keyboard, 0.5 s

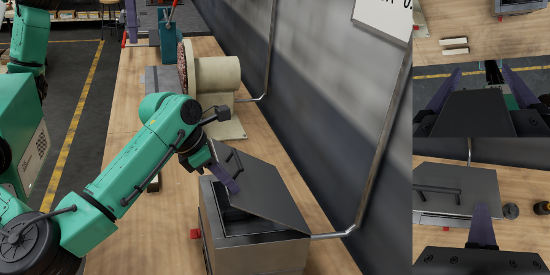R 58 466 578, 59 80 10, 17 0 -99, 0. L -170 220 844, 0 100 0, 15 0 -99, 80. Camera 792, 0 52 86, 100 0 0

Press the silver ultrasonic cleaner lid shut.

R> a27 f75 s4
